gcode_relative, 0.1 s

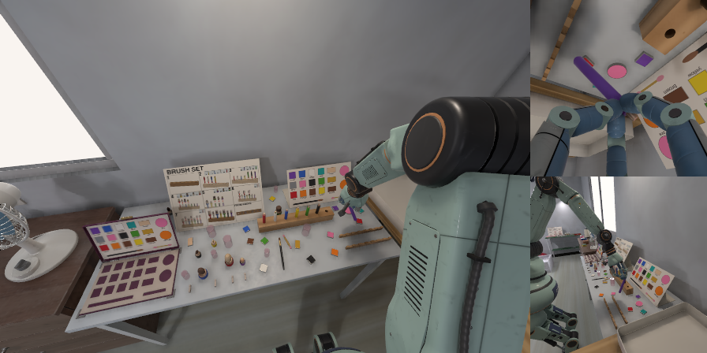R 460 -260 141, 29 -34 -90, 96 14 26, 2, tips 0 -4 145, 11 3 146, -10 3 146. Base. Camera 56 193 730, 73 -15 -67, -20 -98 0

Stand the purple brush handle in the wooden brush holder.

G91 G1 X4.6 Y6.4 Z3.8 A1.2 B-3.8 C0.5 S0.0
